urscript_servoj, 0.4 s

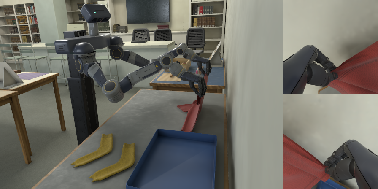R joints 29 72 -55 67 33 -62 27, 732 -212 223, 31 0 -95, 95 0 31, 0, tips 14 37 125, 22 50 126, 4 51 126, -12 47 122, -27 49 110. L joints 25 68 -45 66 28 -65 21, 736 212 225, 31 0 -95, -95 0 -31, 1, tips 16 -36 125, 22 -52 126, 6 -51 126, -13 -48 122, -28 -49 109. Torso joints 549. Base. Camera 813 -1307 599, -32 89 -32, 94 32 -5
servoj([0.5072, 1.2513, -0.9641, 1.1757, 0.5838, -1.0879, 0.4746]) # right
rq_move(255) # right
set_thumb([0.014, 0.037, 0.125]) # right
set_index([0.022, 0.050, 0.126]) # right
set_middle([0.004, 0.051, 0.126]) # right
set_ring([-0.012, 0.047, 0.122]) # right
set_little([-0.027, 0.049, 0.110]) # right
servoj([0.4306, 1.1853, -0.7797, 1.1501, 0.4884, -1.1291, 0.3620]) # left
rq_move(253) # left
set_thumb([0.016, -0.036, 0.125]) # left
set_index([0.022, -0.052, 0.126]) # left
set_middle([0.006, -0.051, 0.126]) # left
set_ring([-0.013, -0.048, 0.122]) # left
set_little([-0.028, -0.049, 0.109]) # left
set_torso([0.549])
set_base([0.000, 0.000, 0.0000])

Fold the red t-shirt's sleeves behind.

servoj([0.4717, 1.2396, -0.9657, 1.0842, 0.5713, -1.0138, 0.4541]) # right
set_thumb([0.019, 0.073, 0.106]) # right
set_index([0.019, 0.030, 0.116]) # right
set_middle([0.005, 0.040, 0.120]) # right
servoj([0.3963, 1.1888, -0.7855, 1.0436, 0.4842, -1.0411, 0.3463]) # left
rq_move(255) # left
set_thumb([0.020, -0.073, 0.107]) # left
set_index([0.019, -0.030, 0.117]) # left
set_middle([0.005, -0.040, 0.120]) # left
set_ring([-0.012, -0.047, 0.122]) # left
set_base([0.000, 0.000, -0.0002])
